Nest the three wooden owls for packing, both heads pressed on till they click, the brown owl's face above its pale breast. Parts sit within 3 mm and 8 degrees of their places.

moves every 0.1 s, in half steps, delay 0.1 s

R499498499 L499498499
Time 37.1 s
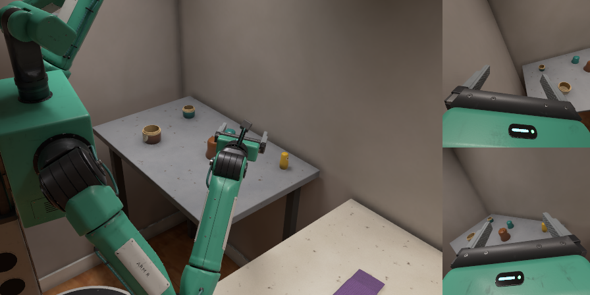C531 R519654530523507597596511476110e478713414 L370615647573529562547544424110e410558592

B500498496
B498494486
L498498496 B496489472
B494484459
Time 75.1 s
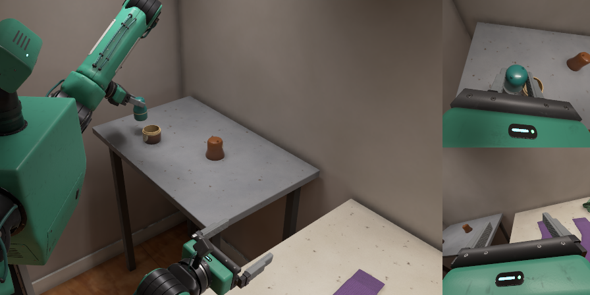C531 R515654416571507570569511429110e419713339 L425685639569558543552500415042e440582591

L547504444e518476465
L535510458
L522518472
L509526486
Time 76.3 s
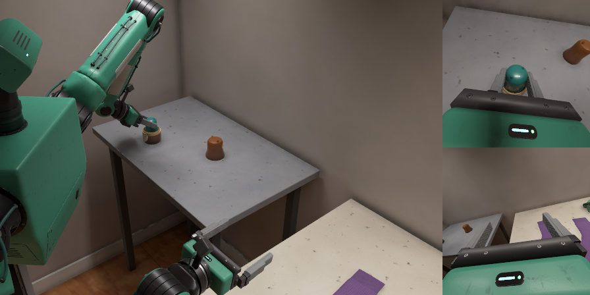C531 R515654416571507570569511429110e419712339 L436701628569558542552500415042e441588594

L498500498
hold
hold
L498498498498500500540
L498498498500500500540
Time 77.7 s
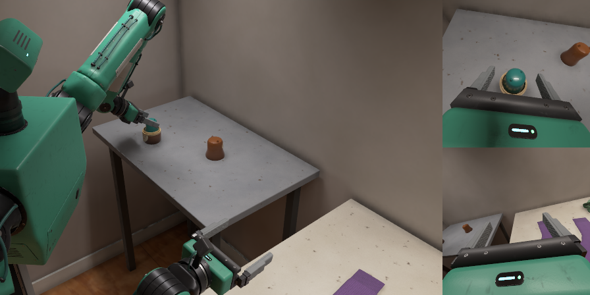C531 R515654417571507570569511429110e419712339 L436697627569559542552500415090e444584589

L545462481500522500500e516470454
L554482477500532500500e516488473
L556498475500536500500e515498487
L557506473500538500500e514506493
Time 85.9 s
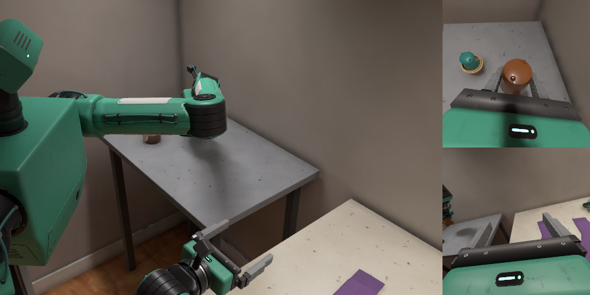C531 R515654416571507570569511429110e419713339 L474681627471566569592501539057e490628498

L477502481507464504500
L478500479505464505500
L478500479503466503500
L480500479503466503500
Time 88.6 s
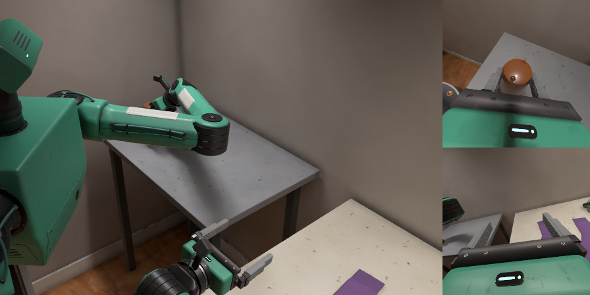C531 R515654416571507570569511429110e419713339 L435688627436560548559500580057e493647511

L500534500
L498524500
L498520500
L498518500
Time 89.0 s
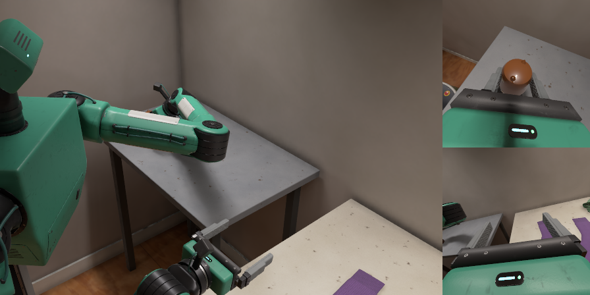C531 R515654416571507570569511429110e419713339 L434698627436560548559500580057e492652512

L498526500
L498532502
L498532502
hold
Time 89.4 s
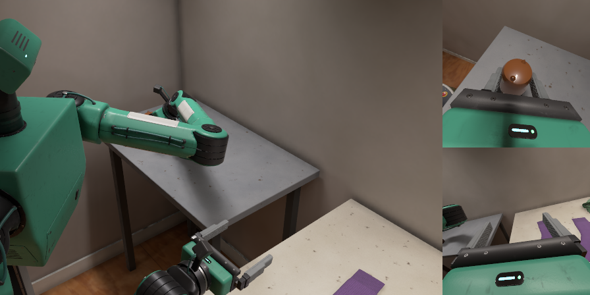C531 R514654415571507570569511429110e419712339 L434698627435559549560498580057e492655511

hold
hold
L498516502496498499500
L498502500498498502500
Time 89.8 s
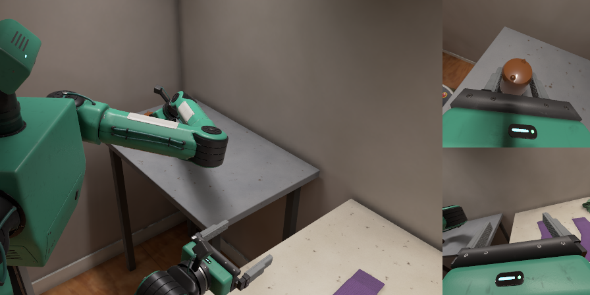C531 R515655415571507570569511429110e419713339 L434699627435558549560499580057e491656511

L496492499
L496484499
L496484499
hold
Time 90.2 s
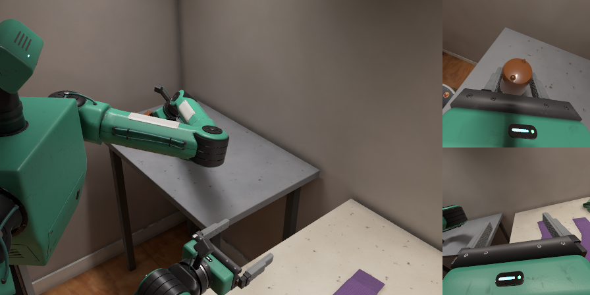C531 R515654416571507570569511429110e419713339 L434698627434558548559500581057e492655511

L498496500
hold
hold
hold
L498504500
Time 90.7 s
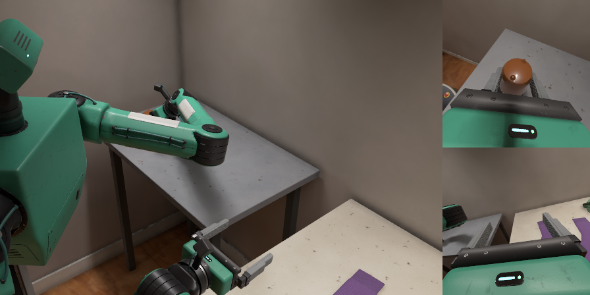C531 R515654416571507570569511429110e419713339 L434697626434558548559500581057e492655511

L498510500
L500512500
L500508500
hold
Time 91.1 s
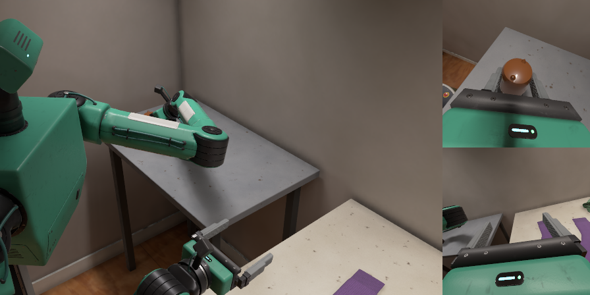C531 R515654416571507570569511429110e419713339 L434699626434558548559500581057e491656511

hold
L498502502500500500533
hold
hold
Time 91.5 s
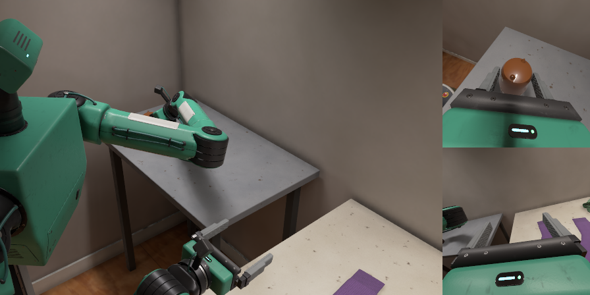C531 R515654416571507570569511429110e419713339 L434699626434558548559500581069e491656511

hold
L506490493
L523476480
L539464469e499476459
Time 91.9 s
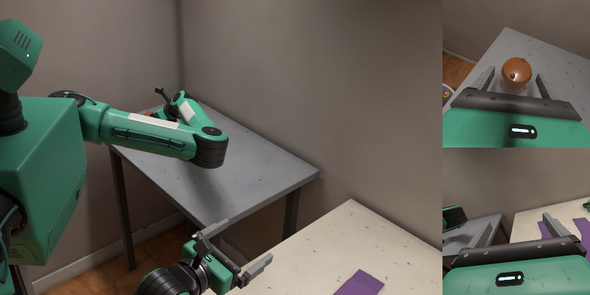C531 R515654416571507570569511429110e419713339 L435698625434558548559500581090e491656510

L551454462e496472450
L556448459e491482445
L556448459e490482449
L547456463e491482455
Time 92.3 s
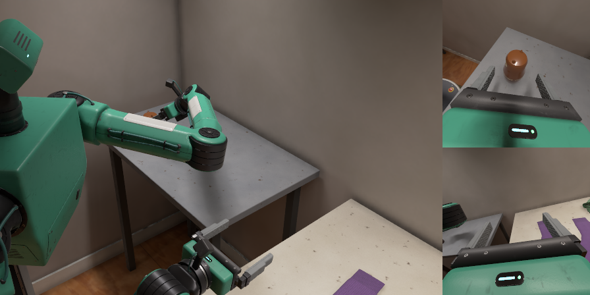C531 R515654416571507570569511429110e419713339 L447688617434558548559500581090e490651500

L534466473e493490468
L520478484
L507492495
hold
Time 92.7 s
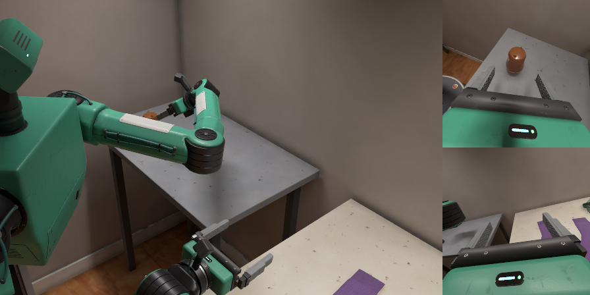C531 R515654416571507570569511429110e419712339 L454681611434558548559500581090e489648493

hold
hold
hold
hold
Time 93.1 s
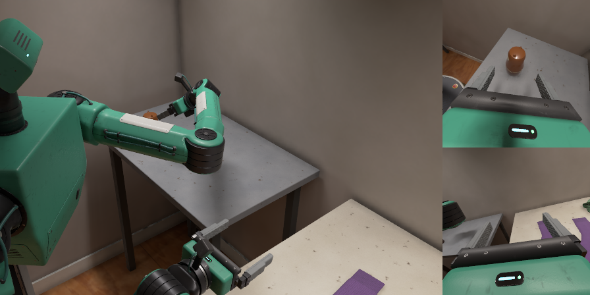C531 R515654416571507570569511429110e419712339 L454681612434558548559500581090e489648493

hold
hold
hold
hold
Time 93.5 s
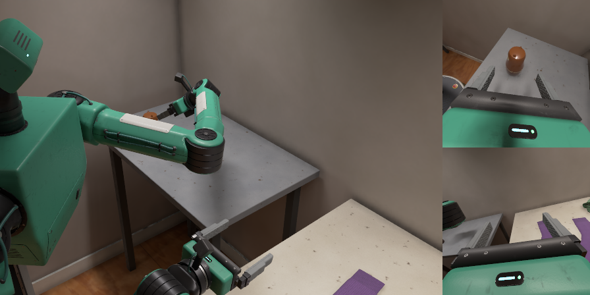C531 R515654416571507570569511429110e419712339 L454681612434558548559500581090e489648493

done
